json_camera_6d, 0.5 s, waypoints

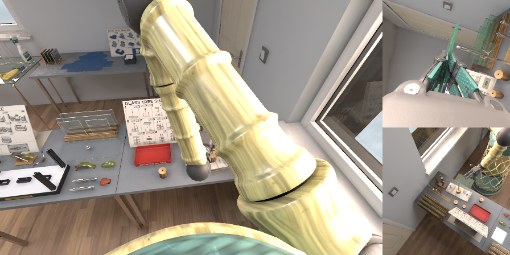R 77 -15 770, 22 -69 69, 0 71 71, 6. Base. Head -23 45. Camera 893, 0 -71 -71
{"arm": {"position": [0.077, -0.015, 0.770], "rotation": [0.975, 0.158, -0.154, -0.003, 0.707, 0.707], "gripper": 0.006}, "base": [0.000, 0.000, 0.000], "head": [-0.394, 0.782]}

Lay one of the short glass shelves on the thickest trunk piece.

{"arm": {"position": [0.077, 0.003, 0.788], "rotation": [0.975, 0.155, -0.157, 0.005, 0.695, 0.719], "gripper": 0.000}, "base": [0.000, 0.000, 0.000], "head": [-0.392, 0.782]}
